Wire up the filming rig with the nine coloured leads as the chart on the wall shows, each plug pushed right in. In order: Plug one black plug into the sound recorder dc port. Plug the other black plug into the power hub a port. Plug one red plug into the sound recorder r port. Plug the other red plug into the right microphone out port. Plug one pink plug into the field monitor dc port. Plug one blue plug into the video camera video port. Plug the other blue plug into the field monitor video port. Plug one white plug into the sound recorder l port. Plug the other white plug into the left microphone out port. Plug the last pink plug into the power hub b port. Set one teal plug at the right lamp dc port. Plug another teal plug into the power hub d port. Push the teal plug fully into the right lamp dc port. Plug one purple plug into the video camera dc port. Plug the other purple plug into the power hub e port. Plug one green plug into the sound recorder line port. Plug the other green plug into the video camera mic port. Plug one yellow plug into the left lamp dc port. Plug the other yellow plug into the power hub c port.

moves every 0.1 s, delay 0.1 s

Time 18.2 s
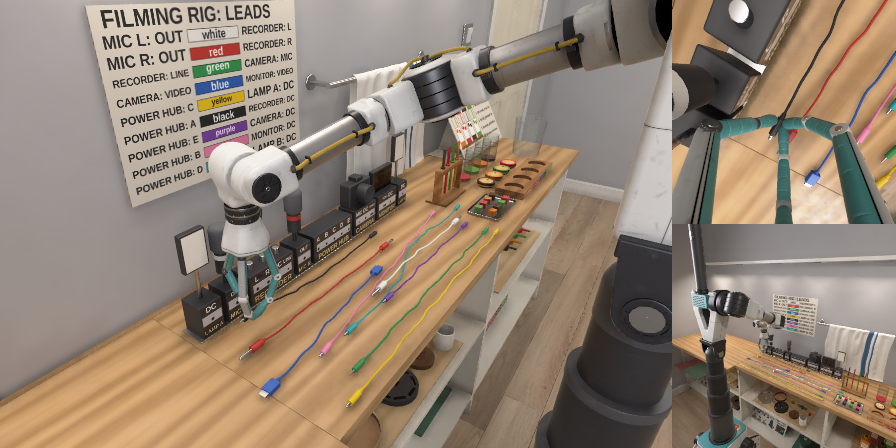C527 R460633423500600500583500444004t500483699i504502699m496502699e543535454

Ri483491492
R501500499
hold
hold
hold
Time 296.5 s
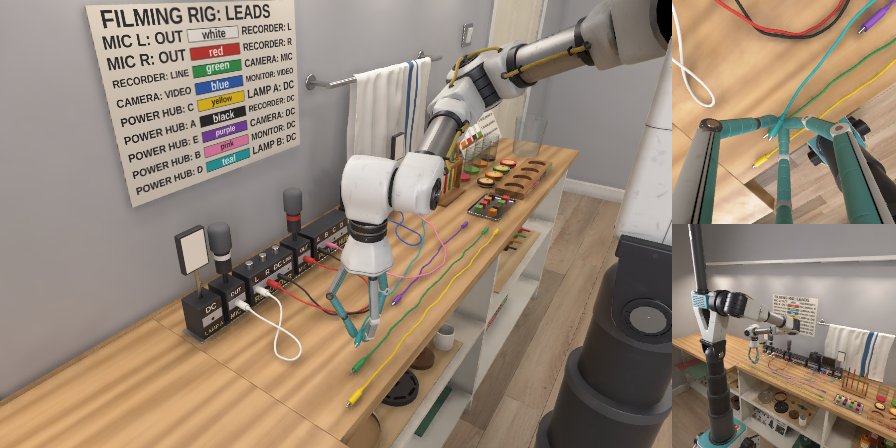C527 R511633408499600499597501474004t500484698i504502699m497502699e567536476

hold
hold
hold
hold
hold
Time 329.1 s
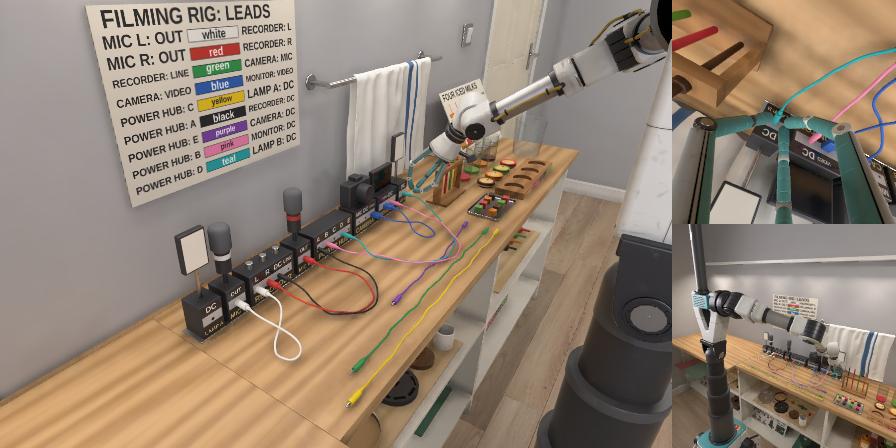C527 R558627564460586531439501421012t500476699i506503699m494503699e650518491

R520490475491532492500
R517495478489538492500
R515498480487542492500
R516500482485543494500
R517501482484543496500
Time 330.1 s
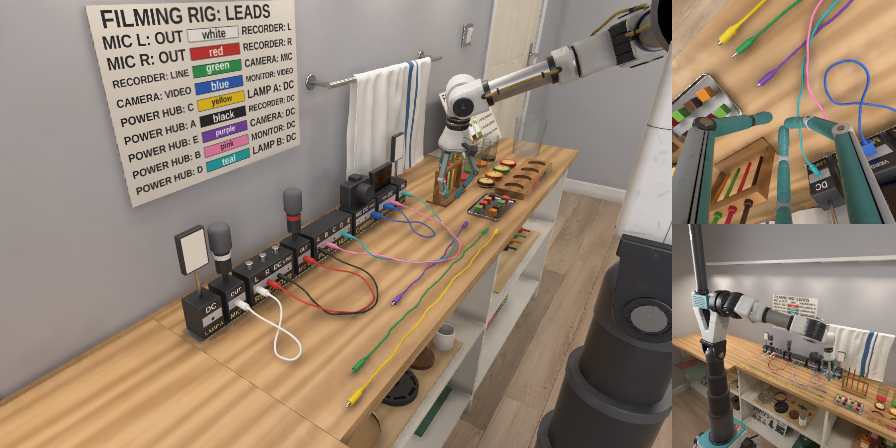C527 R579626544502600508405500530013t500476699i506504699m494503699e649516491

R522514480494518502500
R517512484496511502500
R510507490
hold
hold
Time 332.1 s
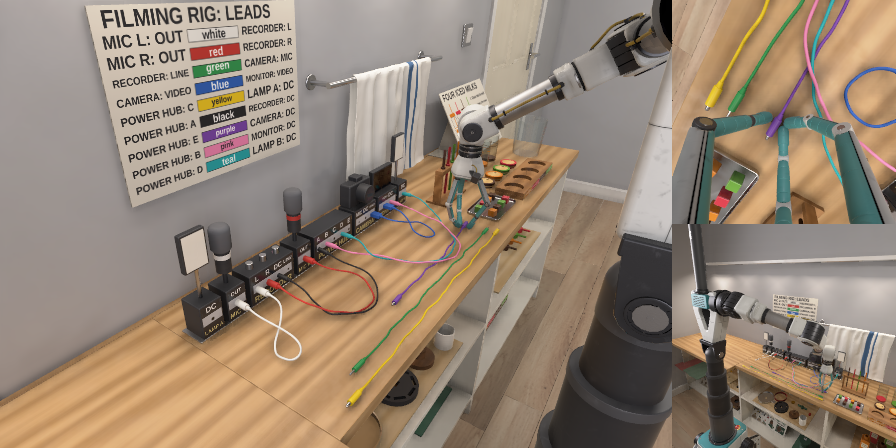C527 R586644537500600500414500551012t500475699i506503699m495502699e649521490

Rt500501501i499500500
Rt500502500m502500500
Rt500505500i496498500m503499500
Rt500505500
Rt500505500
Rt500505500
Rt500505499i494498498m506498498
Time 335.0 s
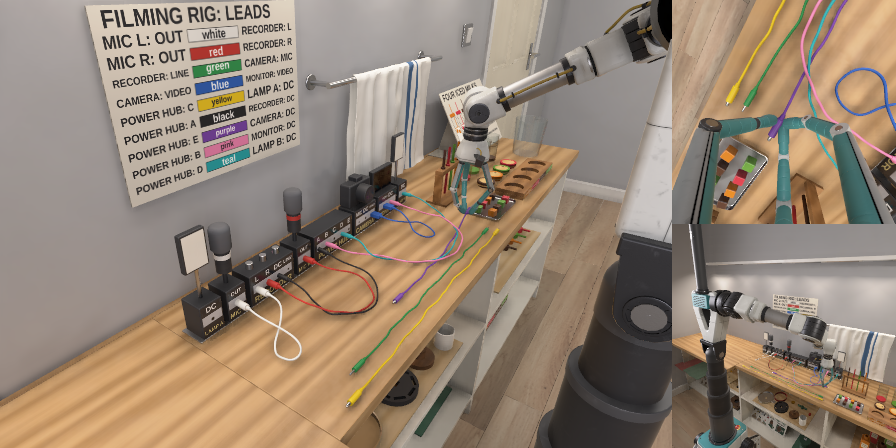C527 R589631534500600500417500556004t500483698i504502699m496502699e656513489

R524479478500512500500
R523477477500512500500
R519473478500511500500
R513470479500509500500
R509467480499508500500
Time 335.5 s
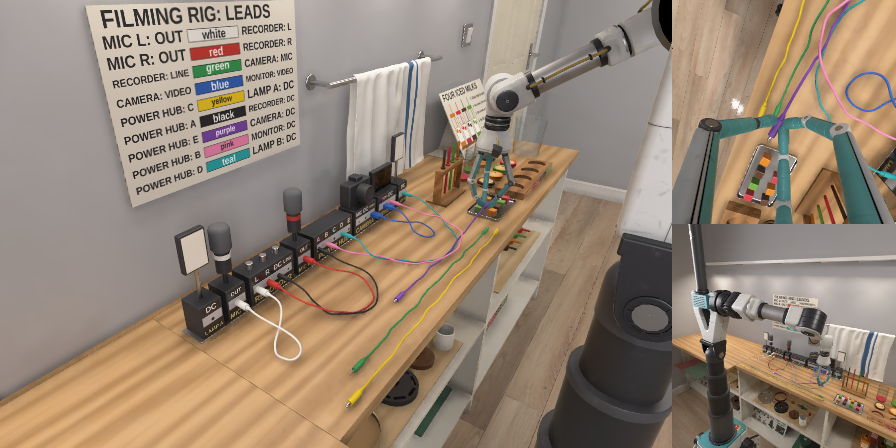C527 R599620525500600501428500570004t500483698i504502699m496502699e667501484

R507467481499507500500
R506471484499506500500
R504478487500504500500
R502487492
hold
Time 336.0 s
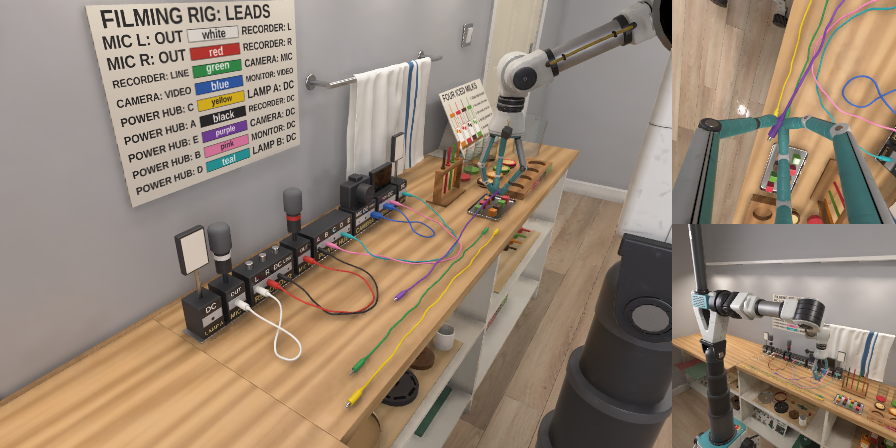C527 R601610519500600500434500575004t500483698i504502699m496502699e673494481

hold
hold
R493501498500494499500
R484503498501487498500
R469508498502477496500
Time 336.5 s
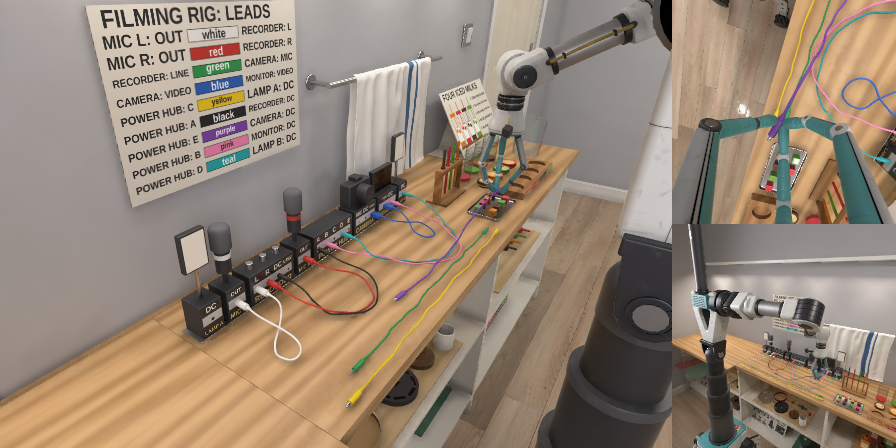C527 R599610519501600500429501571004t500483698i504502699m496502699e671495481

R457511499503468495500
R446514498504460494500
R442514498506456494500e457540519
R440514497507454495500
R440514497508454496500
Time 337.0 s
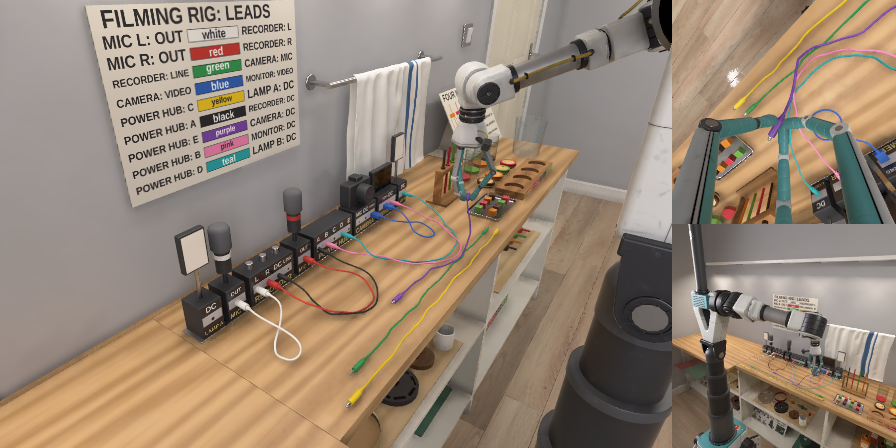C527 R576616519507599510402505518004t500483698i504502699m496502699e654512490

R441515497508454497500
R442515497508454499500
R442515497509454500500
R444515497509455501500
R449517498508460502500
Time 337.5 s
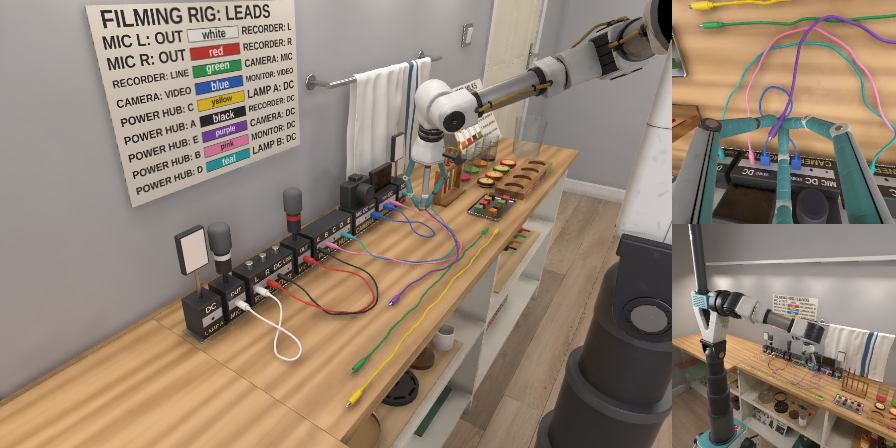C527 R551623520499597523411509455004t500483698i504502699m496502699e640523492

R455519499506467502500e477514500
R463522499504476502500e477512500
R469522500503483502500e479513499
R475520503502490502500
R481517506501494501500
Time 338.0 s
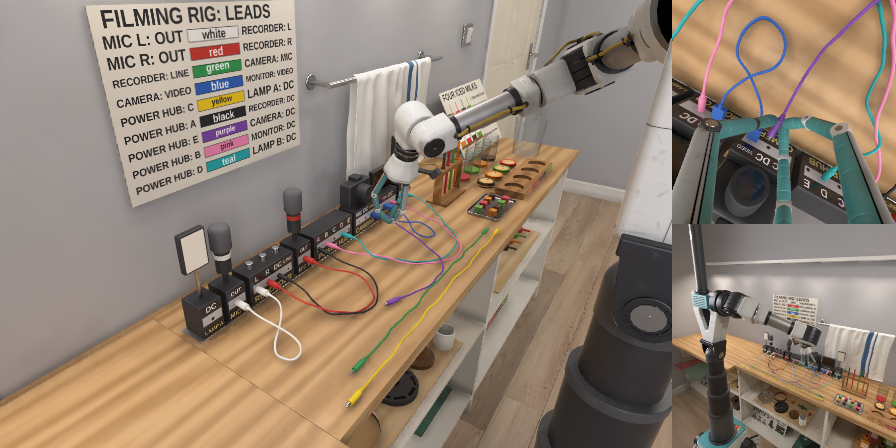C527 R531634520485595526439512422004t500483698i504502699m496502699e627532492

R486512507501498501500
R490508506
R494503503
hold
hold
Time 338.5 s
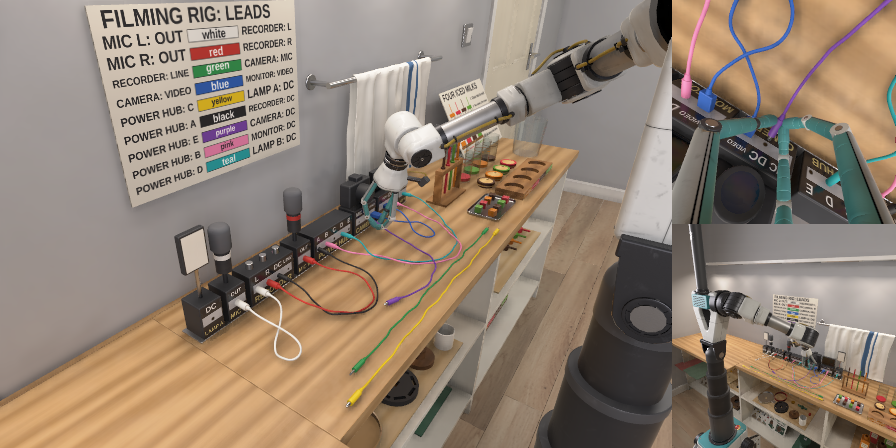C527 R526638523484595527441512420004t500483698i504502699m496502699e622534492

hold
R500499500501500501500
R498499501
R497499502501500502500
R496498503
R496498502501500501500
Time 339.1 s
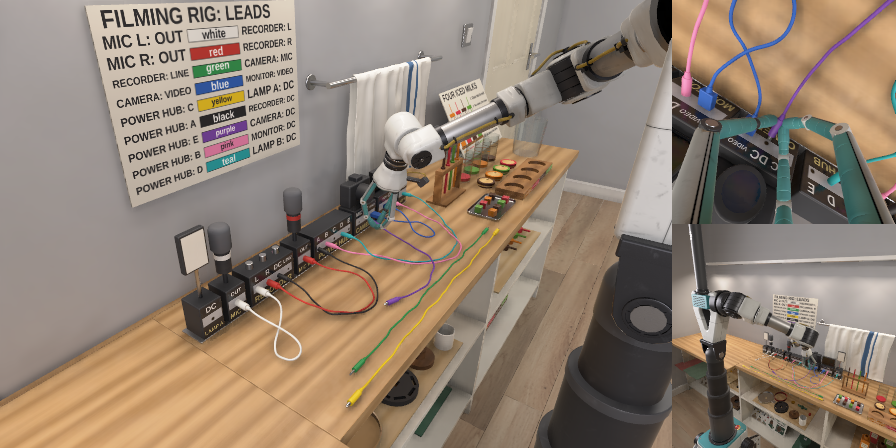C527 R525638524483595528440512421004t500483698i504502699m496502699e622535491

R497498501
R498499500
R499499500
R499498500
hold
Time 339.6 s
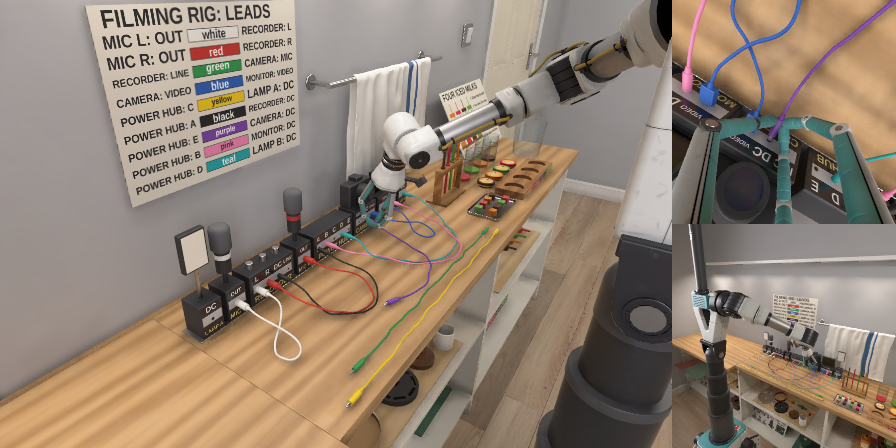C527 R524638525482594528440512421004t500483698i504501699m497502699e621535491

hold
hold
R500498499501499501500
R499497498
R499496498501499501500
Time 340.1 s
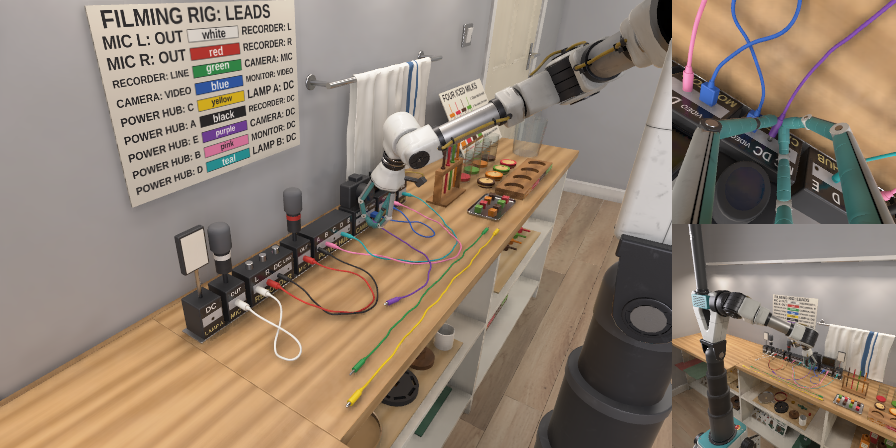C527 R524638525481594529441512420004t500483698i505501699m497502699e622535491

R499495497501499502500
R499495498502499503500
R499495498502499503500
R499495499502499503500
R498496499
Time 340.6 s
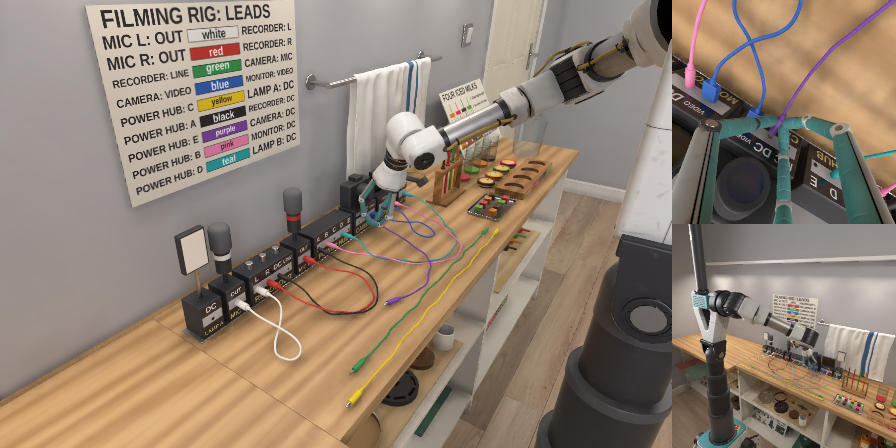C527 R523636525478593530441512420004t500483698i505501699m497501699e624535491

hold
hold
hold
Rt500494500i501502501m497502501
hold
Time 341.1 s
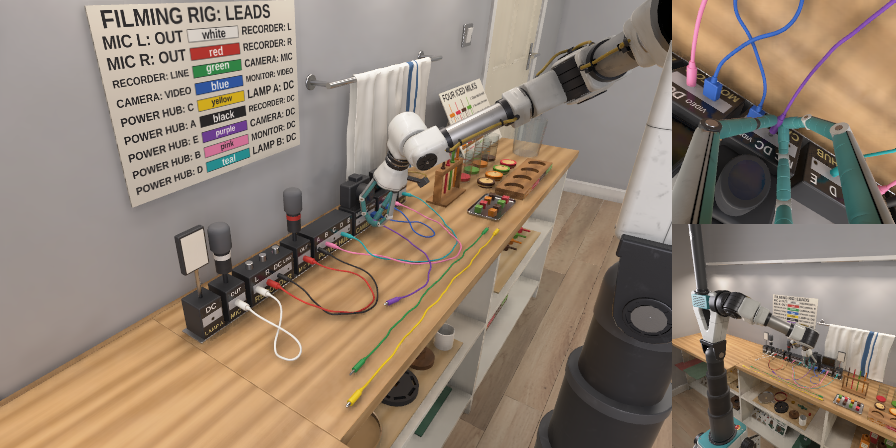C527 R523636525477592531441512420004t500483698i505501699m497501699e624535491

Rt500495499
Rt500496500
Rt500498501m500501500
hold
Rt500500502
hold
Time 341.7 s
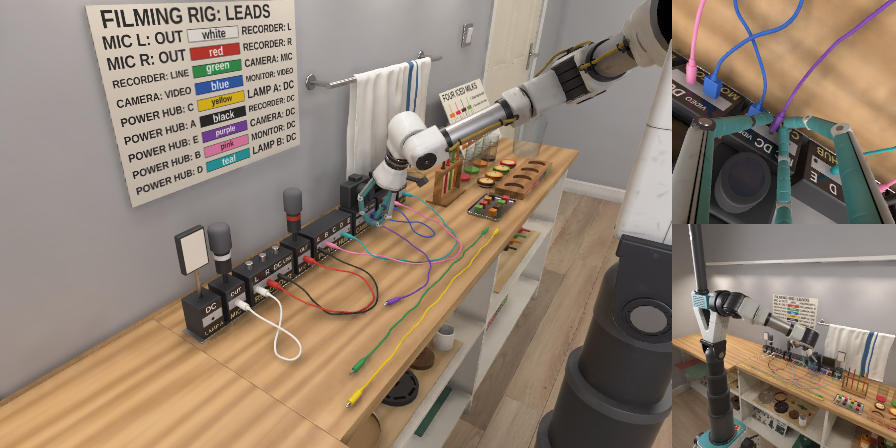C527 R523636525477592531442512420012t500477699i506503700m494503700e624535491

Rt500500502
hold
Rt500497501
Rt500496499
hold
Rt500497499
R501498499501500500500t500497499
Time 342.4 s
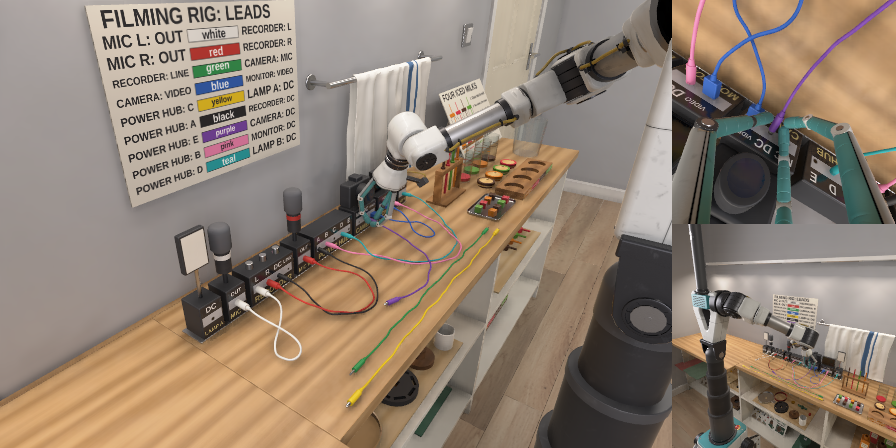C527 R523636525477592531442512420012t500477699i506503700m494503700e624535491

R501498498502499500500
R501499497505499501500t500496500
R503502496509497502500t500497502
R504505495514495503500t500500502
R505505495514494503500t500503502
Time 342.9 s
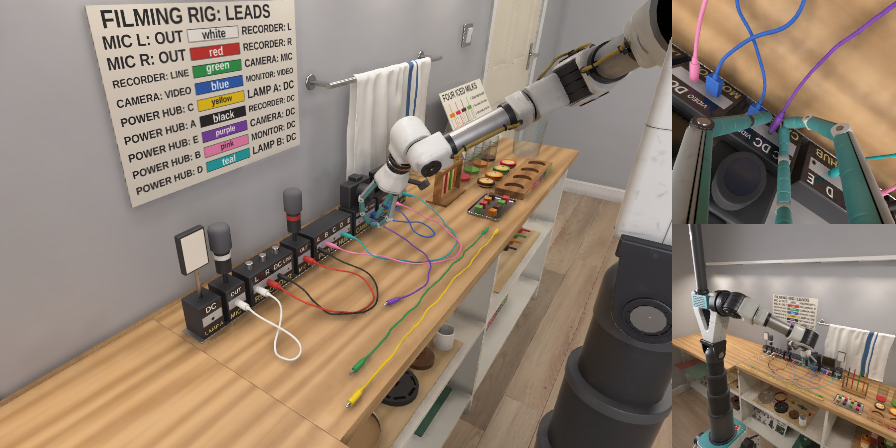C527 R523636525475589537443517419013t500475699i506503700m494503700e625536491

R504504495511495503500t500503502
R502502497507497503500t500502501
Rt500500499
Rt500498499
R500498499500500500500t500498499
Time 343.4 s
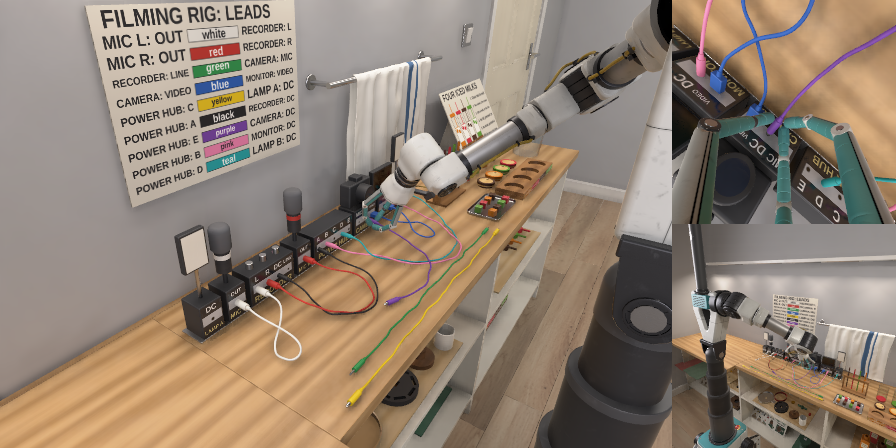C527 R524638524469583547447526419011t500478700i506503700m494503700e629539489

hold
Rt500499500
Rt500503500i497498500m503499500
R501498499t500505500i496498500m504498500
Rt500505500
R501498500t500505500i497499499
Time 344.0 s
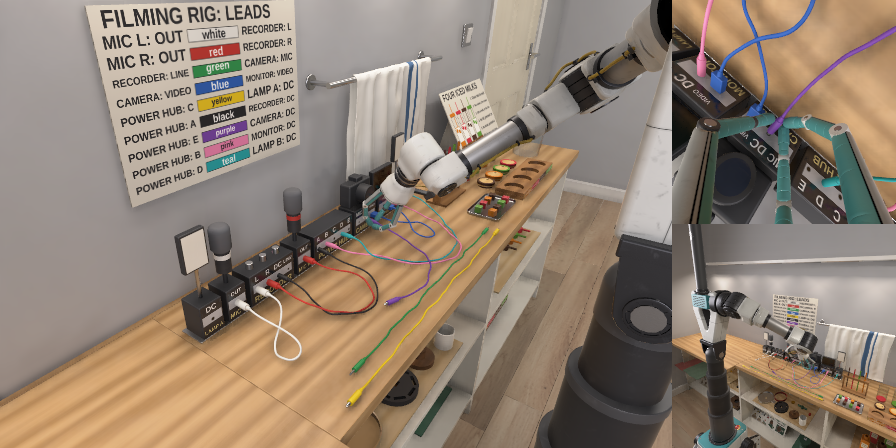C527 R524637524469583547447526419008t500480700i505502701m495502700e629539489

Rt500504499i492496497m507497497
R501498500500501500500t500509497i485492493m514492493
R500497499500502500500t500515494i478487488m522488489
R499496499500503500500t500516494i477487488m522488489
R497495498500504500500i477487488m522488489
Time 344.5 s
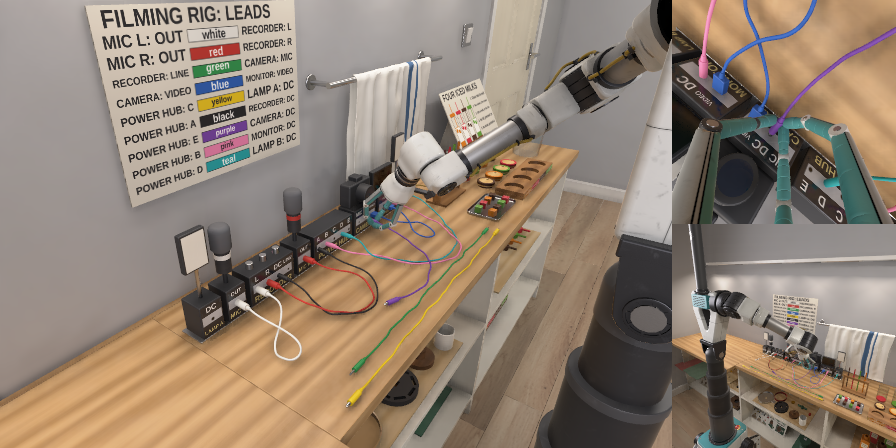C527 R524637525470583547446526420004t500483699i504502700m496502700e629539489

R497496499
R497496500
hold
hold
R497497500t500523491i466482481m531482482
